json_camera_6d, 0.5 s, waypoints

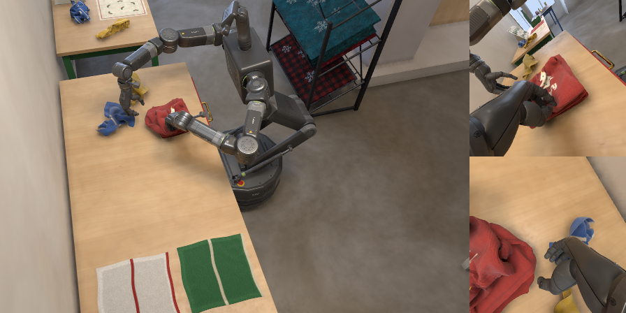R -473 -238 2094, 45 29 84, -54 84 -1, 41, tips 15 19 124, 21 75 125, 4 75 125, -13 76 122, -28 77 109. L -275 -136 2049, -11 54 84, 46 77 -44, 0, tips 18 -51 120, 29 -56 125, 5 -54 124, -12 -51 121, -27 -53 110. Base. Camera 2383, 6 -62 -78
{"right": {"position": [-0.473, -0.238, 2.094], "rotation": [0.715, 0.448, -0.538, -0.536, 0.844, -0.009], "gripper": 0.041, "thumb": [0.015, 0.019, 0.124], "index": [0.021, 0.075, 0.125], "middle": [0.004, 0.075, 0.125], "ring": [-0.013, 0.076, 0.122], "little": [-0.028, 0.077, 0.109]}, "left": {"position": [-0.275, -0.136, 2.049], "rotation": [0.883, -0.337, 0.327, 0.458, 0.773, -0.438], "gripper": 0.000, "thumb": [0.018, -0.051, 0.120], "index": [0.029, -0.056, 0.125], "middle": [0.005, -0.054, 0.124], "ring": [-0.012, -0.051, 0.121], "little": [-0.027, -0.053, 0.110]}, "base": [0.000, 0.000, 0.000]}

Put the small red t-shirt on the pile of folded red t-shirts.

{"right": {"position": [-0.465, -0.222, 2.094], "rotation": [0.556, 0.668, -0.495, -0.666, 0.714, 0.215], "gripper": 0.043, "thumb": [0.015, 0.018, 0.124], "index": [0.021, 0.076, 0.125], "middle": [0.004, 0.076, 0.125], "ring": [-0.013, 0.076, 0.122], "little": [-0.028, 0.078, 0.109]}, "left": {"position": [-0.275, -0.136, 2.049], "rotation": [0.883, -0.337, 0.328, 0.458, 0.773, -0.439], "gripper": 0.000, "thumb": [0.020, -0.073, 0.106], "index": [0.019, -0.036, 0.116], "middle": [0.004, -0.047, 0.120], "ring": [-0.012, -0.051, 0.121], "little": [-0.027, -0.053, 0.110]}, "base": [0.000, 0.000, 0.000]}
